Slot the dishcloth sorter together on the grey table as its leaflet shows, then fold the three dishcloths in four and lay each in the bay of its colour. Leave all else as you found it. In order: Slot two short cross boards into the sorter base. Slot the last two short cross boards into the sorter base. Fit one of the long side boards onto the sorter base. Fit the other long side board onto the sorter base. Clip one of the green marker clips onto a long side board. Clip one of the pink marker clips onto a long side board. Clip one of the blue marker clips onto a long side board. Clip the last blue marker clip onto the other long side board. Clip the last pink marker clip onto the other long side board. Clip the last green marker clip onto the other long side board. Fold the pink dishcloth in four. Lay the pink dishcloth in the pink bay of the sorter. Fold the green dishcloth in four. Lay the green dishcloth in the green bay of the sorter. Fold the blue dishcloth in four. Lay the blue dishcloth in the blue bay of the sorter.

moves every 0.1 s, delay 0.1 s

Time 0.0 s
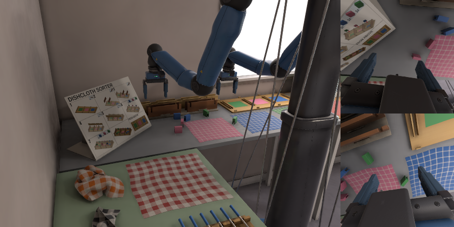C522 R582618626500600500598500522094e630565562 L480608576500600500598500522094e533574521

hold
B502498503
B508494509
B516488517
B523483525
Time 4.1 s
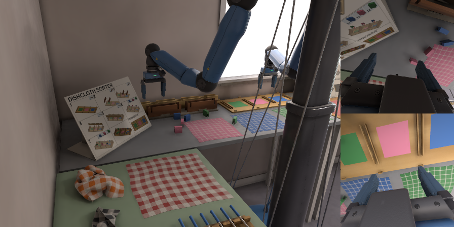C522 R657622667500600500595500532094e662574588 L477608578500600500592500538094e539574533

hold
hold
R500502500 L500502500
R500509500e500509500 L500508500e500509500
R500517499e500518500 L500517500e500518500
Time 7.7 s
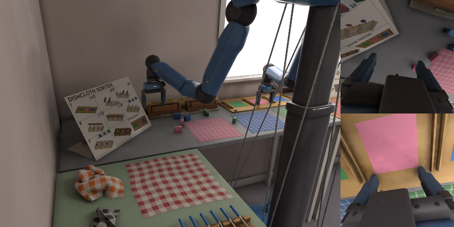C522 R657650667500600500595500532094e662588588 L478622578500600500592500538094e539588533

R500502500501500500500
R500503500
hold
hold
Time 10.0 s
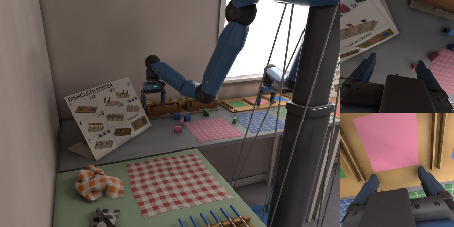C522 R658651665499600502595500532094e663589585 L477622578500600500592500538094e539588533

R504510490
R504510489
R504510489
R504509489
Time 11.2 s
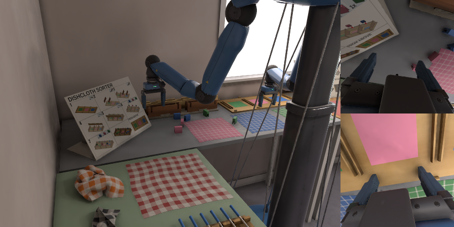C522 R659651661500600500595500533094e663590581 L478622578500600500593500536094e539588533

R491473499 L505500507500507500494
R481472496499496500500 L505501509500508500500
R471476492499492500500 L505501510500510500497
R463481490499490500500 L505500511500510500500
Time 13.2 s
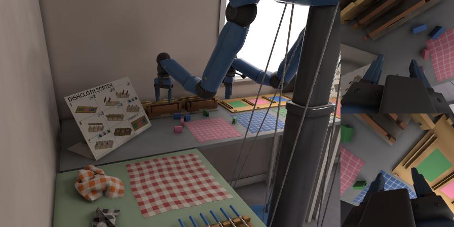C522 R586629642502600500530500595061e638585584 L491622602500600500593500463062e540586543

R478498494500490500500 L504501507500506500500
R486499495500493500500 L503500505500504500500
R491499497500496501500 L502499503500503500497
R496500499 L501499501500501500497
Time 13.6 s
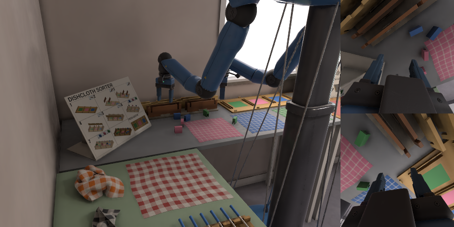C522 R579629640502600500519500598061e634584585 L492623604500600500590500456062e541586544

hold
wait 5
L500500499
hold
hold
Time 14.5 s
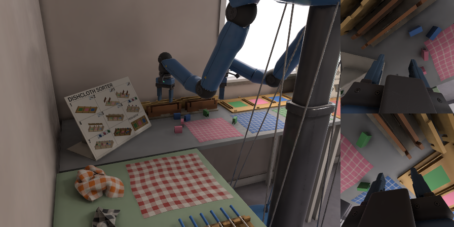C522 R579629640501600500519500598061e634584585 L492623604500600500590500456059e541586544

hold
R498500500500499500497 L500500501500502500500
R496500500500497500495 L500501502500504500497
R493500500500496500500 L500502505500506500500
R489501501500494500500 L500503507501509500500
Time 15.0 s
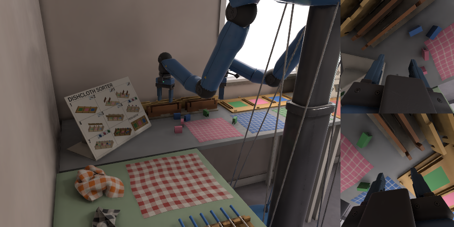C522 R578629640501600500516500599061e633583585 L492623604500600500588500453059e540585544

R486501501500492500500 L500504509501511500500
R484501501500492500491 L500505509500512500489
R484502501500492500500 L500506510500513499500
R484501501500491500496 L500505510500513500496
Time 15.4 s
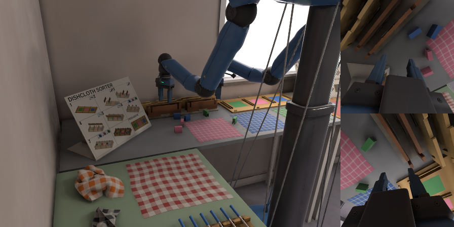C522 R571630641502600500505500600047e628580587 L492625608500600500579500438047e539584547

R484501500500491500500 L500505510500513500500
R484501501500491501496 L500505510500513500495
R484502501500491501500 L499505510500513500500
R484501501500491500495 L499505510501513500496
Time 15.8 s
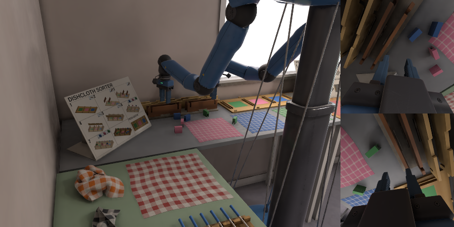C522 R564630641501600500491500600039e624577590 L492628613500600500565500424038e538582550

R484501501500492500500 L500505510501513500500
R484501501500492501496 L500505510500513500496
R484501501500491501500 L500504510500513500500
R485501500500491500500 L500504510500513500497
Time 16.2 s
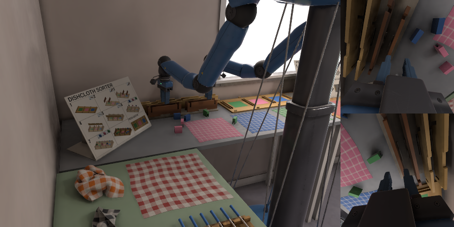C522 R557631642501600500478500598030e618573592 L492630617500600500548500412030e537581553

R486501500500493500500 L500504508500511500500
R489501501500495500497 L500503506500508500500
R493500500500496501500 L500502504501506500500
R496500500 L500501503
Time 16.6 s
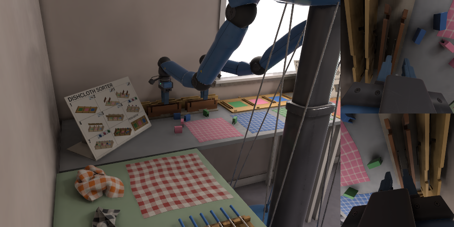C522 R551632642501600500468500595027e614569594 L492632621501600500533500406027e536579555

R499500500500499500500 L501500501500501500500
hold
hold
hold
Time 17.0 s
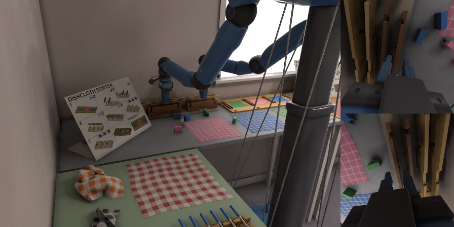C522 R551632642501600500467500594027e614569594 L492632621501600500532500405027e536579555

R501502500 L499502500
R501505500 L498505499
R502510500 L497510499
R503514501 L497514499
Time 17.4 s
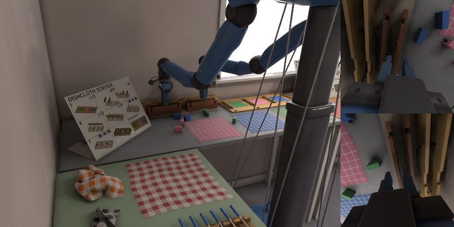C522 R551634642501600500467501594027e614569594 L491634621501600500533500405027e536579555

R504517502500500501500 L496517499500500501500
R504518502 L495518498
R504517501 L495517498
R503513501 L496513499
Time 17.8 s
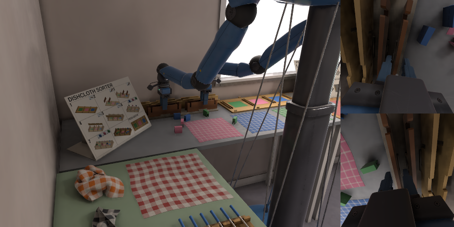C522 R553642643500600500467501594027e615569594 L489642620500600500532500405027e535579555

R501508500 L498508500
R501505500 L499504500
hold
L500500500
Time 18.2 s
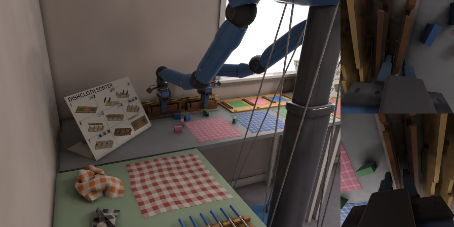C522 R553645643500600500467500594027e614569595 L488645620500600500532500405027e535578556

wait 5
R500499499
hold
hold
hold
R500500500501500500473 L500500500500500500473
hold
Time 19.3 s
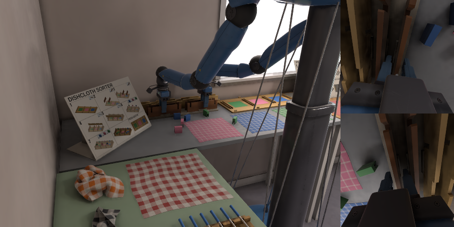C522 R553645643500600500467500594027e615569594 L488645621500600500532500405027e535578556

hold
hold
hold
hold
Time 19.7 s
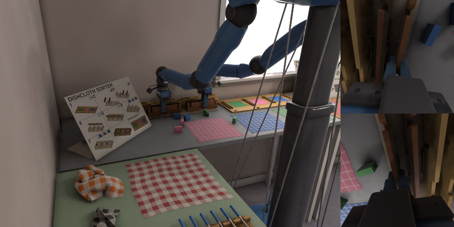C522 R553645643500600501467500594012e615569594 L488645621500600500533500405012e535578556

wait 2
R500496500 L500496499
R500491499 L500491499
R500483499 L501483500
R502475499 L502475499
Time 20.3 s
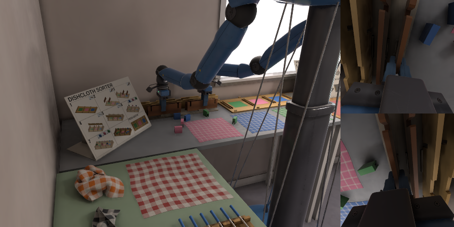C522 R553639643500600501467499594012e616570593 L489640621500600500532500405012e535579555

R504469499 L505470498
R508469498499501500500 L509469498500499500500
R512475498499504500500 L515475499500497500500
R516483500500506500500 L519482500500494500500
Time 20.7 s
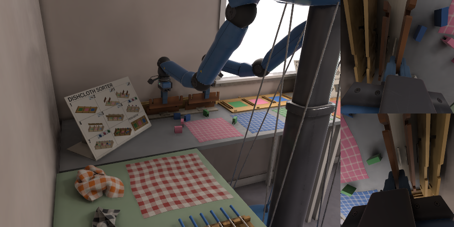C522 R556628642499600500469500595012e619573592 L492629620499600501535501406012e537580554

R519492501500509500500 L523490502499491499500
R521497502500512500500 L525497504499489499500
R522499503499512500500 L526500505500488500500
R522500503499512500500 L527499505500488500500
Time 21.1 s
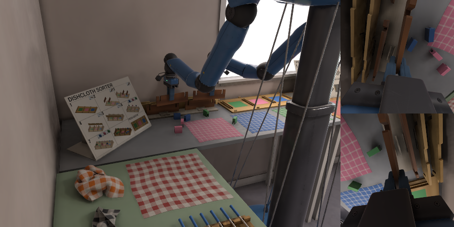C522 R566626643499600500487500599012e625578590 L504626622500600500551500414012e542582553

R521500503500512500500 L527499505500488500500
R521500502500512499500 L526499504500488500500
R521499503500513499500 L526499504501488500500
R521499503500513500500 L526500504500488499500
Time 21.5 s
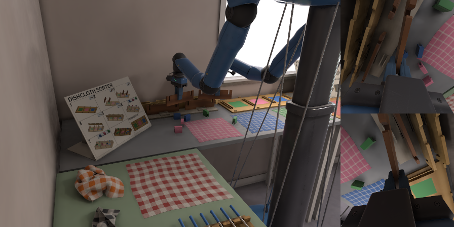C522 R575626644500600500504500600012e631581589 L515626623499600500564501423012e547584552

R522499502500512500500 L526500505500488499500
R522499503500512500500 L526499505500487500500
R521500503500512500500 L527499505500487500500
R521500503500512500500 L527499504500488500500
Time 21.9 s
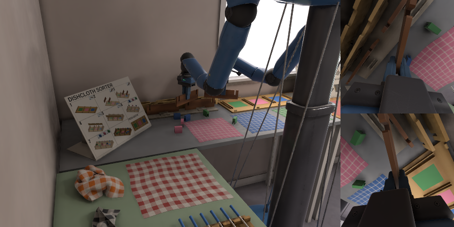C522 R584626645499600500523500597012e636584587 L526626625499600500578500437012e552585551

R522500502500512500500 L526499504500488500500
R521499502500512500500 L526499505500488499500
R521499502500512499500 L526499505500488499500
R521499503500512499500 L526499505500488500500
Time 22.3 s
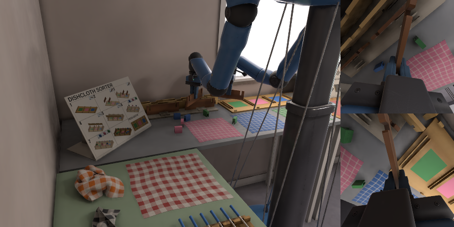C522 R593626646500600500540500592012e641586585 L538626627500600500588500453012e556585552

R522500504500512500500 L527500505501488500500
R522500504500513500500 L528500506501488500500
R522499505500513500500 L530499508500488500500
R523500506500512500500 L531499510500488500500
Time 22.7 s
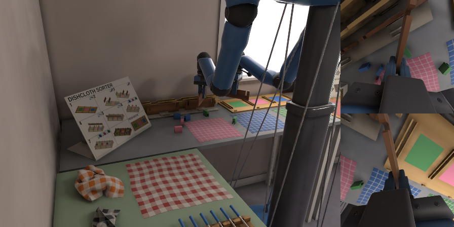C522 R603626648500600500557500582012e646588583 L550626630499600500595501470012e560585552

R523500507500512500500 L531500510500488499500
R523500508500512500500 L531500510500488499500
R522500507500512500500 L531500510500488500500
R522500507500512500500 L531499510500488500500
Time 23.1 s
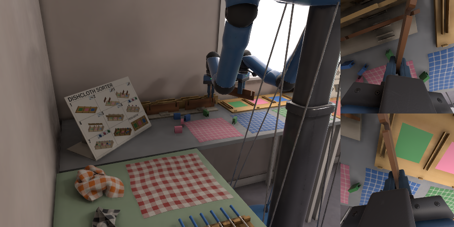C522 R613626651499600500571501570012e649588583 L564626634499600500599500488012e564584556

R523499507500512499500 L531499510500488500500
R523499507500512499500 L531500510501488500500
R523500507500513500500 L531500510501488499500
R523500507500513500500 L531500510500488499500
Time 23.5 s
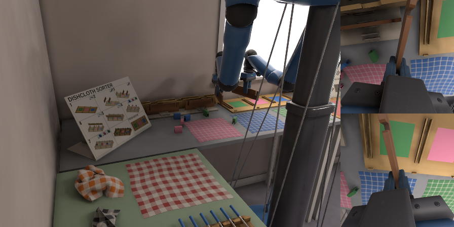C522 R625626655499600500585501553012e653589583 L579626639500600500600500509012e569581560

R522500507500512500500 L531499510500488500500
R522500507500512500500 L531500510500488500500
R522501508501512500500 L530501510500488500500
R519504508501511500500 L527503511501489500500
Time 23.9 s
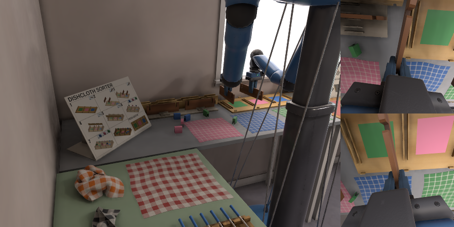C522 R634627658499600501593500537012e656589584 L593627644499600500596501528012e575577566

R512513510500507499500 L518512512501492499500
R505521513500503499500 L509520514
R498524517500501500500 L501524517500499500500
R494522520 L496523520
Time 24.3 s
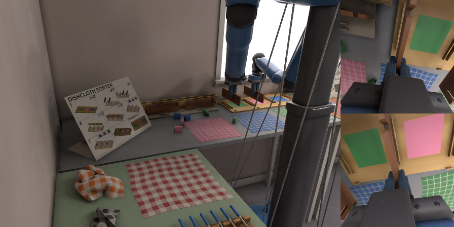C522 R636636664500600500595500532012e656588587 L596636650499600499594501533012e578572572

R494515520 L494516520
R494509518 L494509518
R495504513 L495504513
R497501507 L497501507
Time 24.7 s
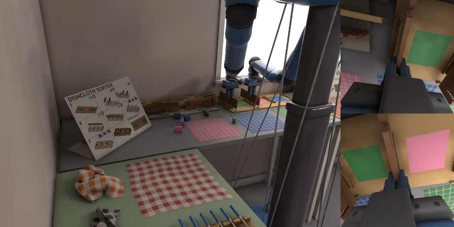C522 R634640671500600500595500532012e654585594 L594640657500600500594501533012e578563581

L498500503
R499499500
hold
hold
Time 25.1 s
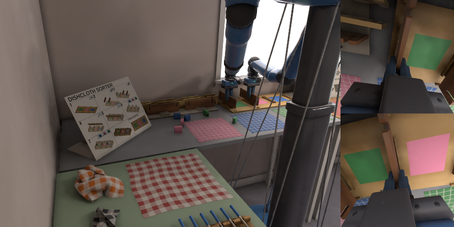C522 R633640672500600500595500532012e654584595 L594640658500600500594500533012e578562582

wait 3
R501500500 L500500500
R501501500500499501500 L500501500
R500502500 L500502500
R500502500 L500502501500499499500
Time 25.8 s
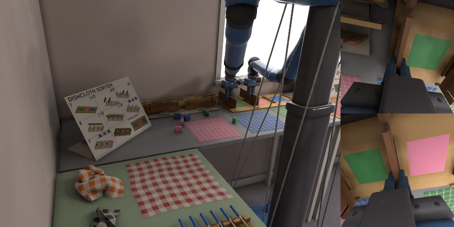C522 R633641672499600500594501533012e654584595 L594641658500600500594500533012e578562582

R500502500 L500502501
R500502500 L500502500500500500500
R500502500 L501502500
R501502500 L501502499
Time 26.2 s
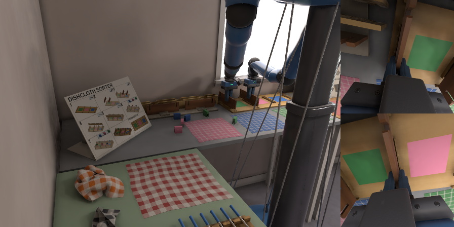C522 R633642672499600500594501533012e654584595 L594642658500600500594500533012e579560583

R501502499 L500502499
R500502499 L500503500
R500503500 L500503500
R500502500 L500502500
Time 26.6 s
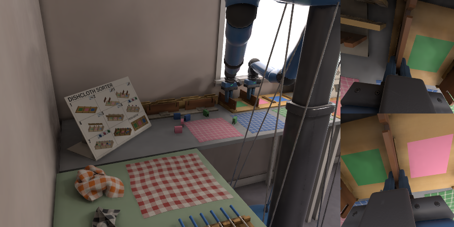C522 R633643672499600500594501533012e654584595 L594643658500600500594500533012e579559584

R500502500 L500502500
R500502500 L500502500
R500502500 L500502500
R500502500500500500500
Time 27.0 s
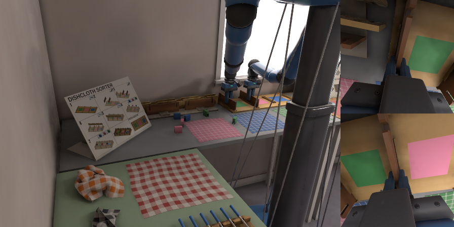C522 R634644672499600500594501533012e654584595 L594644658500600500594500533012e579558585

L500502499
hold
R500502500 L500503499
hold
hold
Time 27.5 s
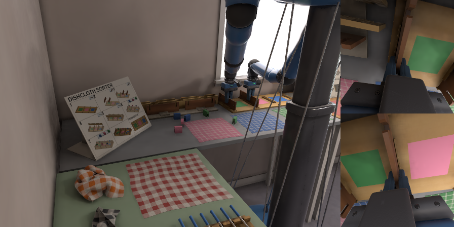C522 R633644672499600500594501533012e654584595 L594644658500600500594500533012e579558585

R500503500
R500504500 L500505499
R500506500 L500506499
L500507499
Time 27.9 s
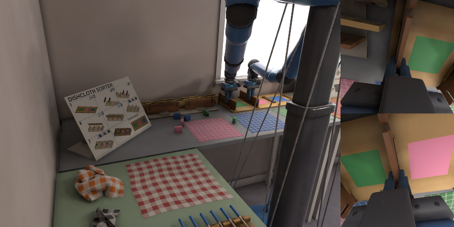C522 R633644672499600500594501533012e654584595 L594644658500600500594500533012e579557586

R500507499
hold
hold
L500507499
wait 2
R500505499 L500505499
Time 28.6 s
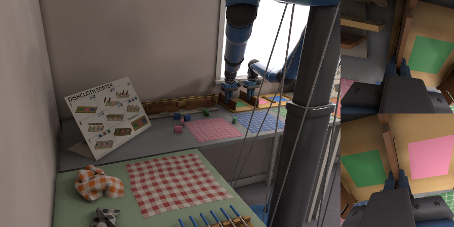C522 R633644672499600500594501533012e654584595 L594644658500600500594500533012e579557586

R500503499 L500503499
R500501499 L500501499
R500499499 L500499499
R500498499 L500498499
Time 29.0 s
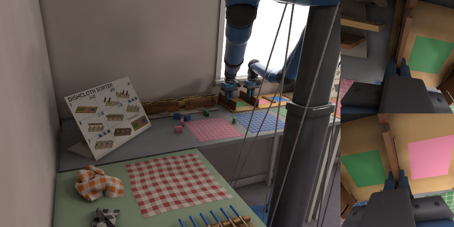C522 R633644672499600500594501533012e654585594 L594644658500600500594500533012e579559584

R500497500
L500498500
hold
hold
